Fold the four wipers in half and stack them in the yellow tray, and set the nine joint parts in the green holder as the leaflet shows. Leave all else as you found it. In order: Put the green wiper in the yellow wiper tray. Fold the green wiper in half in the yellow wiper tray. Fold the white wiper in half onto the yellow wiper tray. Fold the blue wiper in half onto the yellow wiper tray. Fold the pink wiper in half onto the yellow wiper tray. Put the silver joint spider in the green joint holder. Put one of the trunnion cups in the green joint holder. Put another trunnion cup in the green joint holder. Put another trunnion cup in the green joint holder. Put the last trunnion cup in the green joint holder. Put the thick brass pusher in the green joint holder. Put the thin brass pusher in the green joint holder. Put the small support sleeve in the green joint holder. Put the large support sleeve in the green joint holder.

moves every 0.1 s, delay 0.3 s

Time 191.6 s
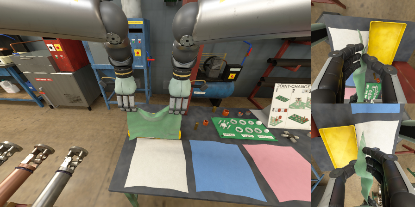C537 R521572335500600500492500400000t500496642i523508647m500511646r477508647e576490282 L472571338501600500508500600000t500506643i523492647m500489646r477492647e413490290 E506537

hold
hold
hold
hold
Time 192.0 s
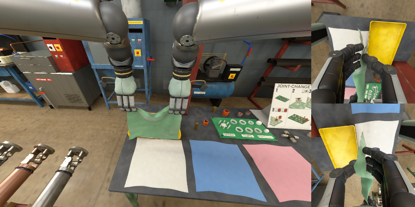C537 R521572335500600500492500400000t500496642i523508647m500511646r477508647e576490282 L472571338501600500508500600000t500506643i523492647m500489646r477492647e413490290 E506537

hold
hold
hold
hold
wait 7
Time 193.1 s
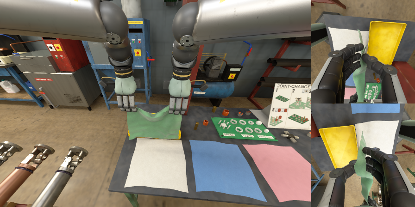C537 R521572335500600500492500400000t500496642i523508647m500511646r477508647e576490282 L472571338501600500508500600000t500506643i523492647m500489646r477492647e413490290 E506537

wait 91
R500503499 L500502499
R500507499 L499507499
R500512500 L498512500
R500515501 L498515501
R501516501 L498516502
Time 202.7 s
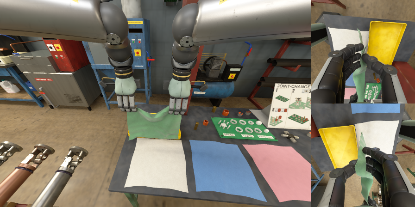C537 R521573335500600500492500400000t500496642i523508647m500511646r477508647e576490282 L472571338501600500508500600000t500506643i523492647m500489646r477492647e413490290 E506537

R501515501 L498515502500500501500
R501514502 L498515502
R501514503 L499514503
R500514503 L499514504
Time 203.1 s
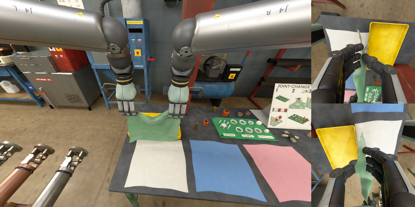C537 R521580336500600500492500400000t500496642i523508647m500511646r477508647e578494286 L470579339500600500508500600000t500506643i523492647m500489646r477492647e412493293 E506537

R500513504 L499514505
R501513506 L500513507
R502512508 L500512508
R502512510 L501511509e507504507
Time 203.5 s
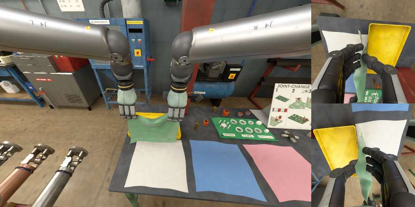C537 R521587338500600500492500400000t500496642i523508647m500511646r477508647e578497289 L470586341500600500508500600000t500506643i523492647m500489646r477492647e412496296 E506537

R502512511 L501512511
R502511512 L501511512
R502511512501500500500 L500511511
R502510511 L500511511501500500500
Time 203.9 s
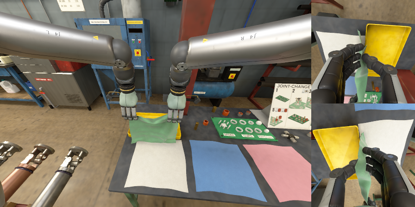C537 R522592342500600500492500400000t500496642i523508647m500511646r477508647e577500291 L470590345500600500508500600000t500506643i523492647m500489646r477492647e413498299 E506537

R501510510501500500500e493505506 L501510511e504511511
R501510511 L502509511502500500500e503515513
R501509512502500500500 L501509511e504513512
R501509513 L501509512
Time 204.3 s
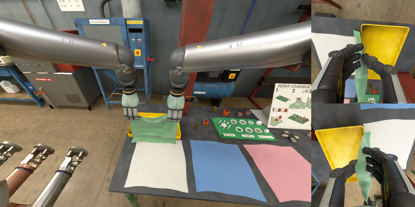C537 R522596347500600500492500400000t500496642i523508647m500511646r477508647e575503294 L470596351500600500508500600000t500506643i523492647m500489646r477492647e416501302 E506537

R502509512 L502509512501500500500
R502509512501500500500 L502509513502500500500
R501508512 L501508513
R501508512502500500500 L501508512502500500500
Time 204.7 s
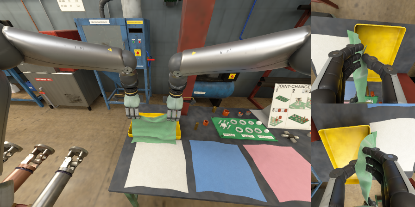C537 R523601353500600502492502400000t500496642i523508647m500511646r477508647e573505297 L471600356500600501508499600000t500506643i523492647m500489646r477492647e417506307 E506537

R502508512 L501509512
R502508513503500500500 L501509512502500500500e505512509
R501508513503500500500 L501508512503500500500e502515509
R501508513502500500500 L501508512e503514509
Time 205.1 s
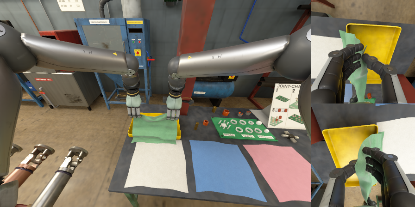C537 R523605359500600503492503400000t500496642i523508647m500511646r477508647e570509299 L471604362500600504508496600000t500506643i523492647m500489646r477492647e420509309 E506537

R501508512502500500500 L501507513502500499500e506510507
R501507512503500500500 L502507513503499499500
R502507513503500500500 L501507512503500500500
R502506514503500500500 L502506513503500500500
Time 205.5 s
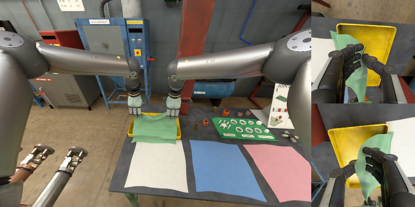C537 R524609365500600506492506400000t500496642i523508647m500511646r477508647e568512302 L472608368500600506508494599000t500506643i523492647m500489646r477492647e421514313 E506537

R502507513 L502506514
R501506513502500500500e493515508 L501506513502500500500e508512508
R501505514503500500500e493516508 L501506513502500500500e505515509
R502506513 L501506513502500500500e507514508
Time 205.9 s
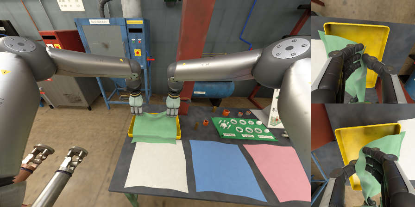C537 R524613372500599510492510401000t500496642i523508647m500511646r477508647e565516304 L472611376501599510507490599000t500506643i523492647m500489646r477492647e424517315 E506537

R502505513502500500500 L501505514502500500500
R501504512502500500500 L501504513503500500500
R501503512502500500500 L501503511
R501502509502500500500e493513506 L501502508
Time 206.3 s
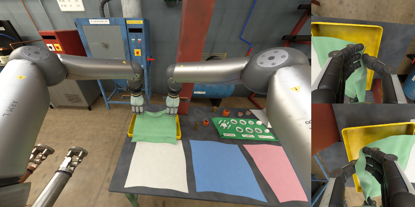C537 R525615378500599512492512401000t500496642i523508647m500511646r477508647e564520306 L472614381501599512508488599000t500506643i523492647m500489646r477492647e425521317 E506537

R501501505e497512505 L501501506501500500500
R501500502e496509504
hold
hold
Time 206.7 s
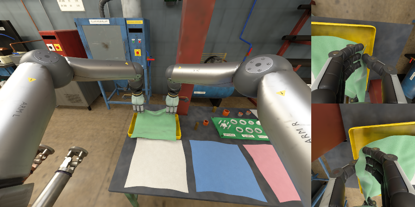C537 R525617383501599515493515401000t500496642i523508647m500511646r477508647e561524308 L473616386501599514508486599000t500506643i523492647m500489646r477492647e428523319 E506537

hold
hold
hold
hold
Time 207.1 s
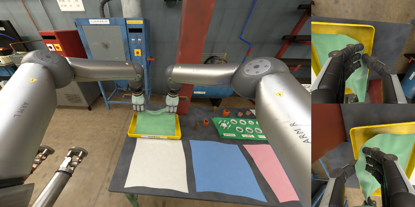C537 R525617384501599515493515401000t500496642i523508647m500511646r477508647e561525308 L473616387501599515508485599000t500506643i523492647m500489646r477492647e428524319 E506537

hold
R501497500502500500500 L500497501501500500500
R501494502503500499500 L500494503503500500500
R501492504504500499500 L501492504505500500500
R501492505506500499500 L501492504506500499500
R502494503506500500500 L501494503505500499500
R502498501505500500500 L500498501505500500500
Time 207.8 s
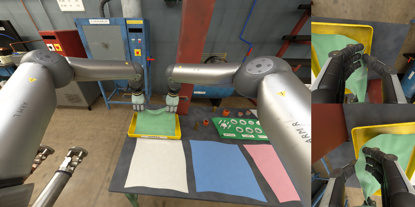C537 R525615385502598518493518402000t500496642i523508647m500511646r477508647e561524308 L473614388501598518508482598000t500506643i523492647m500489646r477492647e427523318 E506537

R501503499505500499500 L500503499505500500500
R500507497504500499500 L501507498504500500500
R500511496504500500500 L500510497504500499500
R500513496504500500500 L500512496504500499500
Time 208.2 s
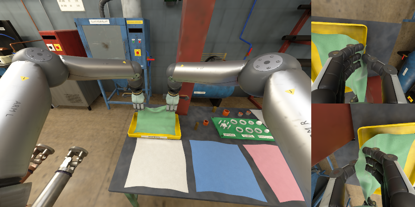C537 R526614387502597526493526404000t500496642i523508647m500511646r477508647e564523307 L473613390502597525508474596000t500506643i523492647m500489646r477492647e424522318 E506537

R500511496504500500500 L500511495504500500500
R500509495504500500500 L500509495504500500500
R501508493503500500500 L500507493504500500500
R500506491503500500500 L500506491504500500500
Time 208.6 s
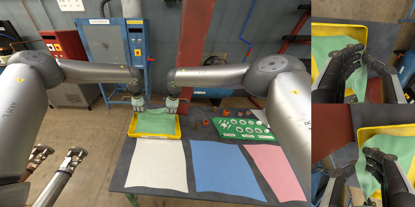C537 R525619386503595531493531405000t500496642i523508647m500511646r477508647e568524307 L473618389503595531507469595000t500506643i523492647m500489646r477492647e421524318 E506537

R500505489504500500500 L500506490503500500500
R500505489504500500500 L499505489503500499500
R500505488504500500500 L499505488504500499500e489509500
R500505488503500500500 L500504488504500500500e490511501
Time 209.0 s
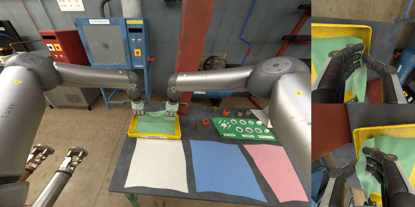C537 R525622383503593536493536407000t500496642i523508647m500511646r477508647e571525307 L473622386502593536507464593000t500506643i523492647m500489646r477492647e418525317 E506537

R499504488503500500500 L499504488503500500500
R499504489503500500500 L500503489503500500500
R500504489504500499500 L500504489504500500500
R500504489504500499500 L500503489504500500500
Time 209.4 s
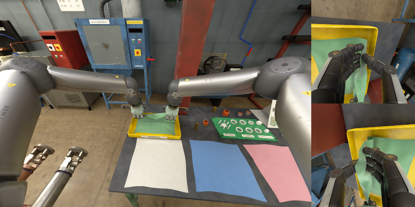C537 R525625379503591541493541409000t500496642i523508647m500511646r477508647e574525307 L473624382503591541507459591000t500506643i523492647m500489646r477492647e413528317 E506537

R500503488503500500500 L499503489503500500500
R500503488503500500500 L499503489503500499500
R500503489504500500500 L500503489504500499500
R500504489503500500500 L500503489504500500500
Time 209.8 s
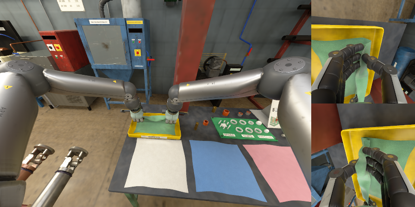C537 R525627374504589546494546412000t500496642i523508647m500511646r477508647e576525306 L472626378503589546507454588000t500506643i523492647m500489646r477492647e410529316 E506537

R500504489503500500500 L500504489503500500500
R500504489503500499500e497499500 L500504489503500500500
R500504489503500499500 L500503489503500500500
R499503489503500500500 L499503489503500500500
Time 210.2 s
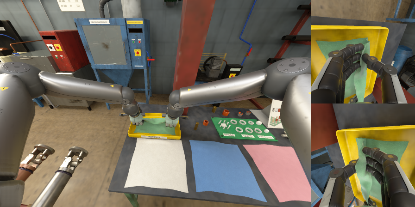C537 R524629370504587550494550414000t500496642i523508647m500511646r477508647e577525306 L472628374504586550507450586000t500506643i523492647m500489646r477492647e408530316 E506537

R499503490503500500500 L499503489502500500500
R500503491 L500503490502500500500
R500503493502500500500 L500502493502500500500
R500502495 L500502495
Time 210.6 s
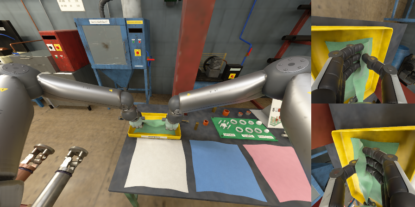C537 R524630366504584554494554416000t500496642i523508647m500511646r477508647e577524306 L472629370504584554506446584000t500506643i523492647m500489646r477492647e407531315 E506537

L500500497501500500500
R501499498
L501499499
hold
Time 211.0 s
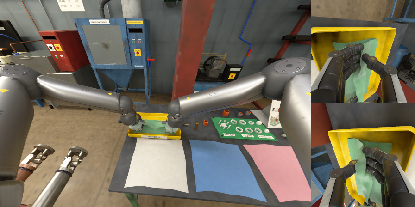C537 R524632364504583556494556418000t500496642i523508647m500511646r477508647e576525306 L471631367504583556506444583000t500506643i523492647m500489646r477492647e406532315 E506537

R500499499
hold
hold
hold
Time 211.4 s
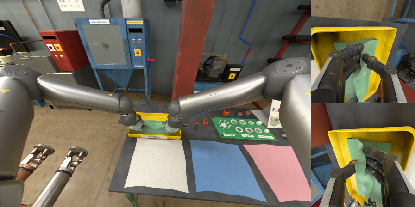C537 R524632363504583556494556418000t500496642i523508647m500511646r477508647e576525306 L471631367504583556506444582000t500506643i523492647m500489646r477492647e407532315 E506537

hold
hold
L500499499
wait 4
R501499497t500493503i500502500m500499501r500501500 L500499497t500505502i500498500m500501501r500498500
R501499496t500487504i500505500m500502501r500505500 L499499496t500511503i500494500m500498501r500495500
R501499497t500482504i500509500m500507501r500508500 Lt500517503i500491500m500494501r500491500
Rt500484502i500510500m500509501r500510500 Li500490500m500492500r500491500
Rt500492500m500507500 Lt500508500i500493500
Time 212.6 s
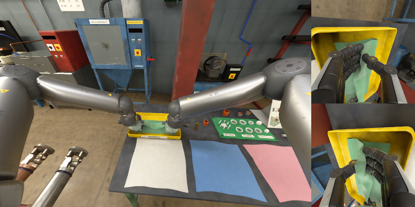C537 R524632363504583556494556418002t500492644i523509647m500511647r477509647e576525306 L471631366504582556506443582003t500509644i523490647m500489647r477490647e406532315 E506537

Lt500502500
Rt500501499m500501499
hold
hold
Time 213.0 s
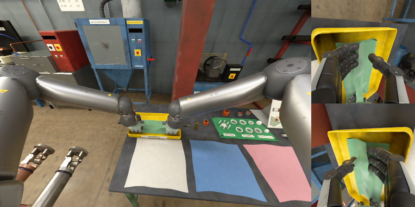C537 R524632363504583556494556418023t500478646i523518647m500519647r477518647e577525306 L471631366504582556506443582022t500521645i523482647m500482647r477482647e406532315 E506537

hold
R500498496501500500500 L500497496
R501496492 L500495492501500500500
R501494487502500500500 L499493488e500494498
R501492485 L499492485501500500500e501492498
R501490485 L498490484
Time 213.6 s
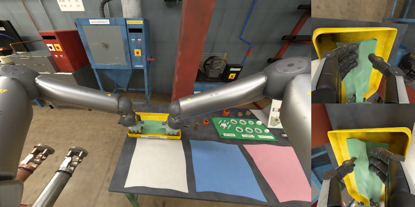C537 R524631361504582557494557418022t500479645i523519647m500519646r477519647e577524306 L471630365505582557506443582022t500521645i523481647m500481647r477481647e406531315 E506537

R501489485 L498489485
R500490485499501500500 L498489486499500500500
R501489486498501500500 L499489486
R500488486497500500500 L499488486497500501500
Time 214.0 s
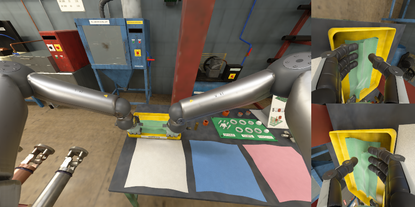C537 R524628356504581558494558419022t500479645i523519647m500519646r477519647e577522305 L470627359505582557506442581022t500521645i523481647m500481647r477481647e405529314 E506537

R499488486495500500500 L499488486495500501500
R498487486494500500500 L501486487494500500500
R498486487493500501500e504489492 L501486487493500501500
R498487487493500501500 L501486487492500501500
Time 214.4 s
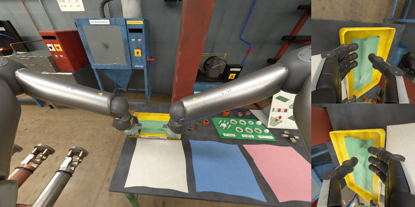C537 R524623349505584554493554416022t500479645i523519647m500519646r477519647e579517303 L469622353504584554507446584022t500521645i523481647m500481647r477481647e403524311 E506537

R499487487493500501500 L501487486492500501500
R499489486493500500500 L501489487493500500500
R499492486492500500500 L502492487493500500500
R499493486492500501500 L502493486492500501500e504492498
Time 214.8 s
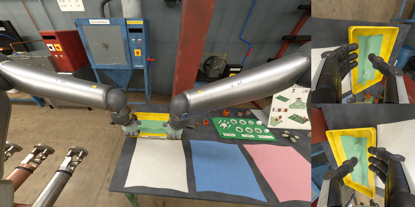C537 R523618344504589546493547412022t500479645i523519647m500519646r477519647e580513300 L469617348503589546507454589022t500521645i523481647m500481647r477481647e402520309 E506537

R500494486492500501500 L503494485492500501500
R502495485492500500500 L506495485492500501500
R502496485492500500500 L507496485492500501500
R503496485492500501500 L508496485492500500500
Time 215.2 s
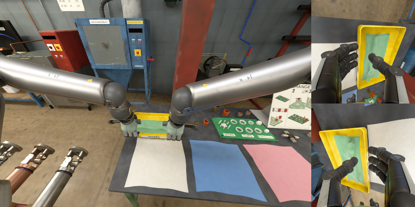C537 R523615338503593536492536407022t500479645i523519647m500519646r477519647e582511298 L470614342503593535507464593022t500521645i523481647m500481647r477481647e402517307 E506537

R505497485492500501500 L509497485492500500500
R505498486493500501500 L509497485493500501500
R504498487494500500500 L509498486494500501500
R503498489495500500500 L507499489495500500500
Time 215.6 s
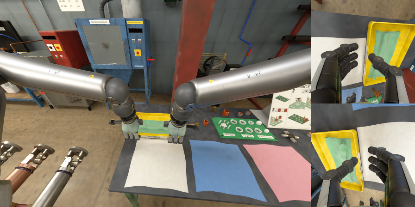C537 R524613331502597523492523403022t500479645i523519647m500519646r477519647e586510296 L473612335502597523507477597022t500521645i523481647m500481647r477481647e405515308 E506537

R502499492496500500500 L505499492496500500500
hold
R501500498
hold
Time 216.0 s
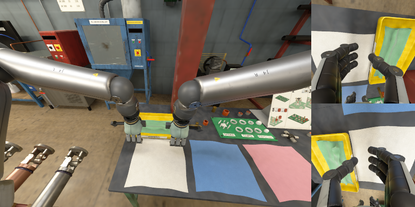C537 R525613327502599516492516402022t500479645i523519647m500519646r477519647e588510295 L475612330501599516508484598022t500521645i523481647m500481647r477481647e407515309 E506537

hold
R497499504498500501500t500498500i500502500m500502500r500502500 L500499503498500500500t500501500i500499500m500499500r500499500
R494499509495500501500t500495500i500505500m500505500r500505500 L500500508495500500500t500505500i500496500m500496500r500495500
R492501515491500501500t500491500i500508500m500508500r500508500 L500502514491500501500t500508500i500492500m500492500r500492500
R490502519488500501500t500489500i500511500m500511500r500511500e481506511 L500503518489500501500t500511500i500490500m500490500r500489500
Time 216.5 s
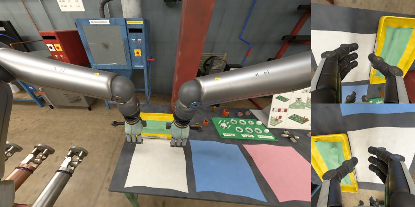C537 R525613327502599515492515401022t500479645i523519647m500519646r477519647e588511296 L476612330501599514508486599022t500521645i523481647m500481647r477481647e408515309 E506537

R489503521487499501500t500488500i500512500m500512500r500512500 L501503520488500501500t500512500i500488500m500489500r500488500
R490503520488499501500t500487500i500512500m500512500r500512500 L500504519488500501500t500512500i500488500m500488500r500488500e519505510
R492504519488500501500t500487500i500512500m500512500r500512500 L500506518488500501500t500513500i500488500m500488500r500488500e523506511
R493506519488500501500t500489500i500509500m500510500r500510500 L501507519487500501500t500511500i500490500m500489500r500490500e528508512
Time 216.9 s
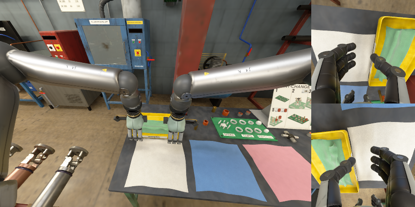C537 R522614333500600502492502400036t500473645i523526647m500526646r477526647e583513299 L476613336500600502508498600035t500527645i523474647m500474647r477474647e410517311 E506537

R494507520488500501500t500493500m500506500 L501508520487500501500
R495508520488500501500 L501509520488500501500
R496510520489500501500 L502509518490500501500e537509510
R496511518490500501500 L502506510
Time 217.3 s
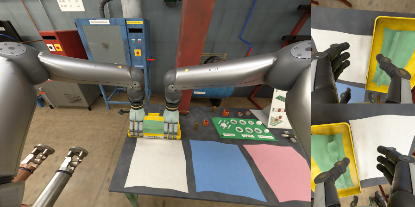C537 R518616341499599483493483402063t500459645i523540647m500540646r477540647e571517304 L476615344499599483507517598062t500540646i523461647m500461647r477461647e420519315 E506537

R498506510 L501501502499500500500i500499500
R499500502
hold
hold
